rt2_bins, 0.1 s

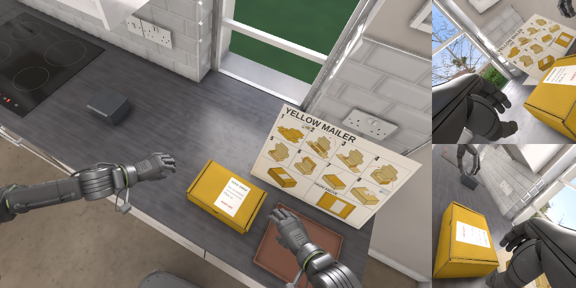R 448 -218 177, 24 24 -94, 67 66 34, 44, tips 13 11 104, 17 67 106, 3 68 105, -10 68 102, -23 70 92. L 481 123 176, 36 -26 -90, -73 52 -44, 20, tips 12 -23 105, 18 -55 105, 4 -56 106, -10 -56 102, -23 -57 92. Base. Camera 264 -81 844, 48 14 -87, 37 -93 5

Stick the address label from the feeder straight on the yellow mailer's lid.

1 128 128 128 128 128 128 114 128 128 128 128 128 128 128 128 128 128 128 128 128 128 128 128 128 128 128 128 128 191 128 128 128 128 128 128 128 128 128 128 128 128 128 128 128 128 128 128
